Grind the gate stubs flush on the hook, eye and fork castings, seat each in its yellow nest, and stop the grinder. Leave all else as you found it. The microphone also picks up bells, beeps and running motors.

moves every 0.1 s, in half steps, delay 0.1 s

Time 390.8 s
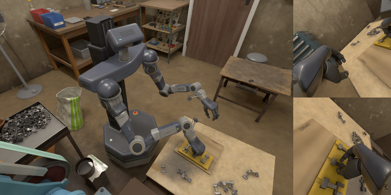C542 R579731378498600498576501435010t515529625i515565626m506543572r490541561l479538557e487699373 L612707429525591466447542573027t515474624i523433625m506432625r490459566l479461560e540713511

Rm500500502r500500502
Rr500500502
Rr500500502l500501501
Rr500500502
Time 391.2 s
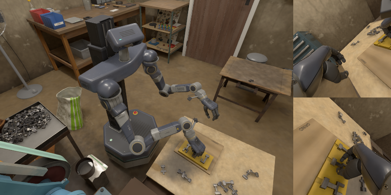C542 R579731378498600498576501435010t515529625i515565626m506543574r490541564l479538558e487699373 L612707429525591466447542573027t515474624i523433625m506432625r490459566l479461560e540713511

hold
Rr500499501l500500501
R498496500r500499501l500500501
R500488500
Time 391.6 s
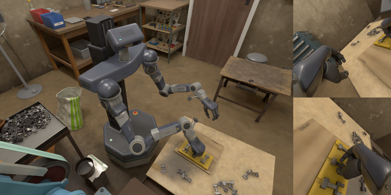C542 R579731378498600498576501435010t515529625i515565626m506543574r490540565l479539559e487699373 L612707429525591466447542573027t515474624i523433625m506432625r490459566l479461560e540713511

R498480500
R494474503
R493472505
R488470511
